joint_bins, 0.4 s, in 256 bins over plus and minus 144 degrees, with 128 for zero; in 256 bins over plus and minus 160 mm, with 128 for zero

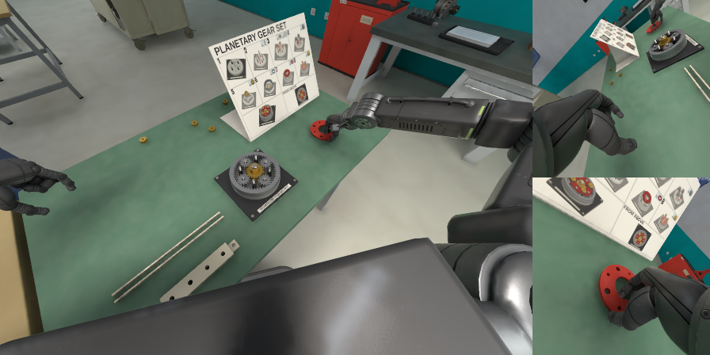R joints 103 69 -123 104 58 -41 53, 544 -346 16, 1 0 -100, 100 1 1, 14, tips 13 21 104, 13 57 105, 6 37 56, -8 34 51, -18 33 46. L joints 127 106 -105 132 101 -75 -5, 353 340 181, 0 0 -100, -82 57 0, 25, tips 13 -13 105, 13 -66 105, 6 -37 63, -9 -34 55, -18 -32 50. Torso joints 646. Base. Head -13 57. Camera 121 -15 482, 53 -12 -84, -22 -98 0

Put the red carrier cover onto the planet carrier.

132 129 128 129 132 125 125 0 128 128 128 128 128 128 128 129 125 128 129 125 127 129 126 128 128 128 128 128 128 128 80 128 128 128 128 128 128 128 128 128 128 128 128 128 128 128 130 128 128 128 128 128
